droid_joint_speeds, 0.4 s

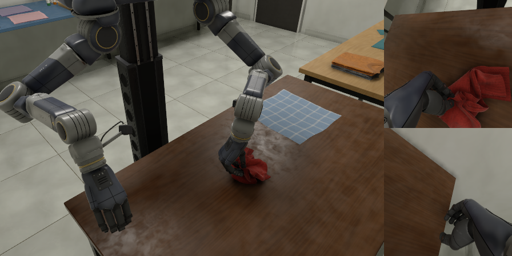R joints 89 60 -89 103 53 -62 13, 465 -382 253, 0 0 -100, 100 0 0, 28, tips 15 25 124, 21 69 125, 4 68 125, -12 69 122, -28 71 109. L joints 12 54 -73 73 58 -90 -67, 459 33 169, 25 41 -88, 46 75 48, 0, tips 14 -37 125, 22 -51 126, 4 -51 126, -13 -47 122, -28 -49 109. Torso joints 611. Base. Camera 927 -499 835, -65 47 -59, 60 80 -1

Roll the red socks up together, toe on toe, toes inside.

[0.00, 0.00, 0.00, 0.00, 0.00, 0.00, 0.00, 0.70, 0.000, 0.000, 0.000, 0.000, 0.000, 0.000, 0.000, 0.000, 0.000, 0.000, 0.000, 0.000, 0.000, 0.000, 0.000, -0.02, -0.03, -0.01, -0.02, -0.02, 0.03, 0.01, 1.00, 0.000, 0.000, 0.000, 0.000, 0.000, 0.000, 0.000, 0.000, 0.000, 0.000, 0.000, 0.000, 0.000, 0.000, 0.000, 0.000, 0.000, 0.000, 0.000]
